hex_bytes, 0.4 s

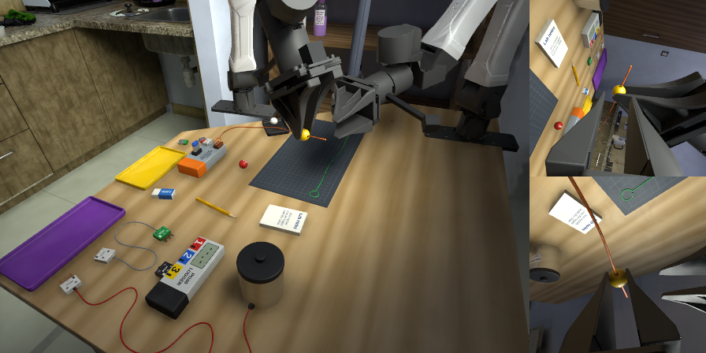R 50 261 468, 32 85 -43, 79 1 61, 19. L 116 261 476, -84 18 -51, -18 -98 -5, 28. Camera 411, -3 60 80, 100 4 0

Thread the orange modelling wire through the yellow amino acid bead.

7FE801801800800800CEF8C57E29A28197467B8A07
